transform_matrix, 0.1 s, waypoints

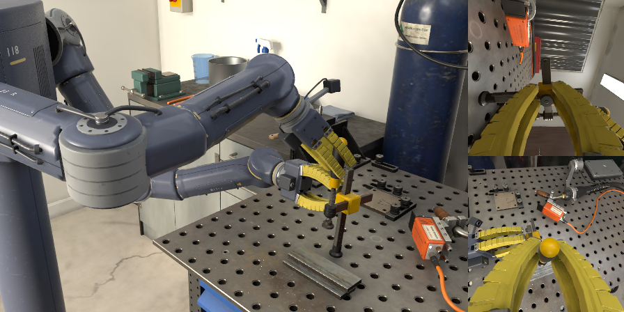R 770 -89 236, 63 24 -74, 44 -89 8, 18. L 787 -17 127, 75 -66 4, 9 16 98, 21. Camera 653 -954 618, -10 91 -39, 99 11 0
right matrix: 0.641 0.440 0.629 0.770 0.378 -0.894 0.240 -0.089 0.668 0.084 -0.740 0.236; gripper: 0.018
left matrix: 0.656 0.092 0.749 0.787 0.733 0.157 -0.662 -0.017 -0.179 0.983 0.036 0.127; gripper: 0.021

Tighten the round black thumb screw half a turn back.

right matrix: 0.640 0.442 0.628 0.769 0.381 -0.893 0.239 -0.089 0.667 0.087 -0.740 0.239; gripper: 0.001
left matrix: 0.657 0.064 0.751 0.788 0.741 0.132 -0.659 -0.017 -0.142 0.989 0.039 0.129; gripper: 0.001
